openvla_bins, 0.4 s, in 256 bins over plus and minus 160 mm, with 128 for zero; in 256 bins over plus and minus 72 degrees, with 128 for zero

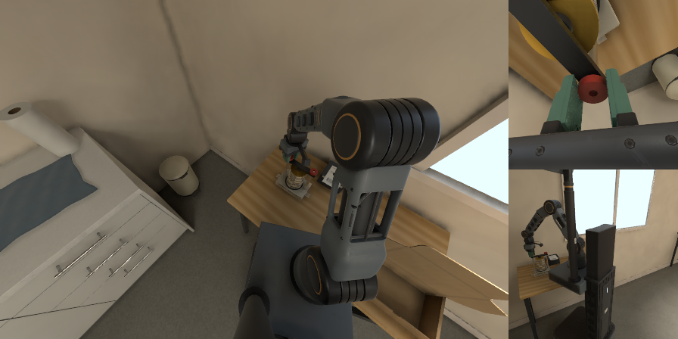R 152 -56 723, 0 54 84, -89 39 -25, 28. Base. Head 13 58. Camera 782, 0 -53 -85

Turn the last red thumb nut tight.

128 128 128 128 129 129 119 128 128 128 128 128
